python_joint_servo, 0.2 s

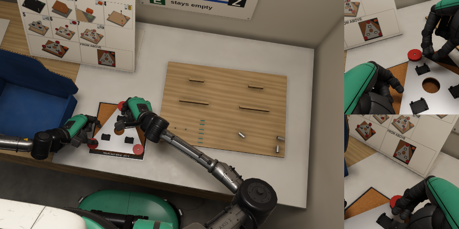R joints 54 51 -80 112 41 -37 67, 441 -38 82, -9 44 -89, 97 25 2, 7, tips 15 35 125, 24 57 126, 6 57 126, -10 41 66, -21 39 60. L joints 89 51 -126 128 16 -44 123, 368 56 72, -6 -43 -90, -100 1 6, 28, tips 15 -17 125, 15 -77 126, 6 -43 74, -10 -41 65, -22 -39 59. Torso joints 365. Base. Camera 124 -239 1146, 30 4 -95, 12 -99 0
right.servo_j([0.937, 0.896, -1.400, 1.951, 0.715, -0.651, 1.163])
right.gripper.move(0.007)
right.move_thumb(0.015, 0.035, 0.125)
right.move_index(0.024, 0.057, 0.126)
right.move_middle(0.006, 0.057, 0.126)
right.move_ring(-0.010, 0.041, 0.066)
right.move_little(-0.021, 0.039, 0.060)
left.servo_j([1.556, 0.892, -2.203, 2.229, 0.273, -0.771, 2.143])
left.gripper.move(0.028)
left.move_thumb(0.015, -0.017, 0.125)
left.move_index(0.015, -0.077, 0.126)
left.move_middle(0.006, -0.043, 0.074)
left.move_ring(-0.010, -0.041, 0.065)
left.move_little(-0.022, -0.039, 0.059)
torso.move(0.365)
base.move(0.000, 0.000, 0.000)

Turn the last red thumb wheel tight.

right.servo_j([0.895, 0.956, -1.406, 1.958, 0.747, -0.509, 1.201])
right.gripper.move(0.000)
right.move_thumb(0.015, 0.040, 0.125)
right.move_index(0.024, 0.051, 0.126)
right.move_middle(0.006, 0.053, 0.125)
right.move_little(-0.021, 0.039, 0.059)
left.servo_j([1.581, 0.800, -2.199, 2.272, 0.368, -1.010, 2.132])
left.move_middle(0.006, -0.044, 0.075)
left.move_ring(-0.010, -0.040, 0.066)
left.move_little(-0.021, -0.039, 0.060)
